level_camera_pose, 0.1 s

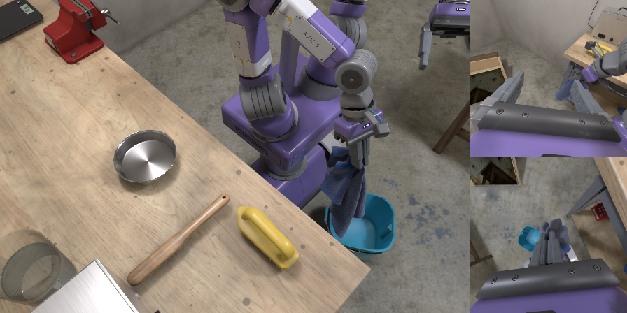R 262 716 448, 19 91 -36, -89 0 -46, 6. L 430 541 572, -17 45 -88, -97 9 24, 94. Camera 1646, -3 84 55, 100 4 0
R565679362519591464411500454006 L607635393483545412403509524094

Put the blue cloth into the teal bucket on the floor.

R572682363526591467420501440005 L608635393
